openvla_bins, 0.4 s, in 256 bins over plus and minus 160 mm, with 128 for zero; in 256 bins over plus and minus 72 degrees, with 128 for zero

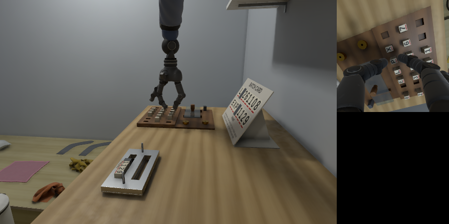R 11 -35 1005, 1 96 27, -86 -13 50, 71, tips 0 -24 177, 15 21 178, -15 118 160. Base. Camera 1122, -1 -96 -27

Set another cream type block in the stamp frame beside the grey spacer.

131 134 140 128 128 128 118 128 128 128 128 128 128 128 128 128 128 128 128
